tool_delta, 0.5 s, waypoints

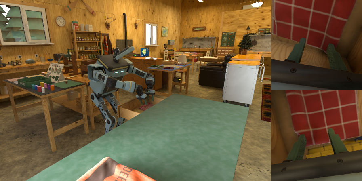R 83 654 1658, 31 93 19, 79 -14 -60, 50. L 164 653 1759, 6 99 -13, -78 13 61, 49. Base. Camera 1374, 0 29 96, 100 2 0

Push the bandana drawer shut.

R509504472500500501500 L502496471501501500500 B500499500
